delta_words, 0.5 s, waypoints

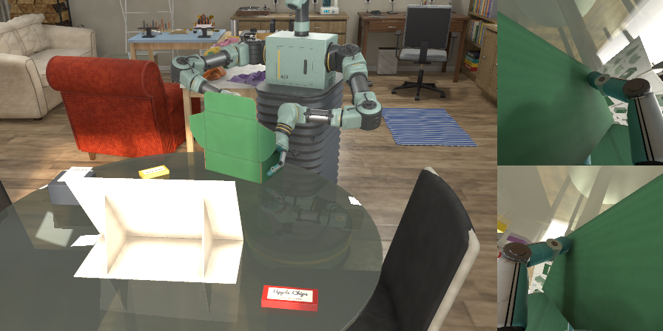R -137 733 1682, -29 75 -59, 89 -1 -45, 6, tips 0 -20 145, -1 1 145, -12 1 143. L 48 729 1555, -41 72 -55, 80 0 -60, 4, tips 0 17 146, 6 -4 146, -6 -3 146. Base. Camera 762, -1 41 91, 100 2 0

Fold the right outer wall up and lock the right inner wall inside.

R left 2 up 18 away 2 tipnear 2 tipleft 1 open 7t500495500i504502500m496502500 L up 8 tipnear 1 tipleft 1 open 8t500505500i504498501m496498500 B500500500
